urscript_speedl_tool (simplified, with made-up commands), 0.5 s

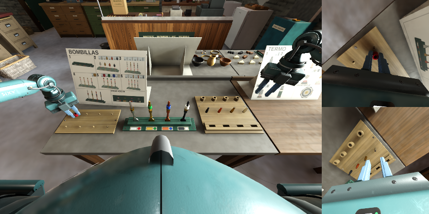R 468 333 369, 0 100 0, 86 0 -50, 28. L -464 470 345, 0 100 0, 77 0 64, 17. Base. Head 0 50. Camera 492, 0 77 64, 100 0 0

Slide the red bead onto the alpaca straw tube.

right: speedl(in_tool([0.000, 0.000, 0.000, 0.00, 0.00, 0.00]), a=5)
right: rq_move(189)
left: speedl(in_tool([-0.026, 0.026, -0.059, 0.00, 0.00, 0.11]), a=5)
left: rq_move(231)
set_base([0.000, 0.000, 0.000])
set_head([0.00, 0.00])
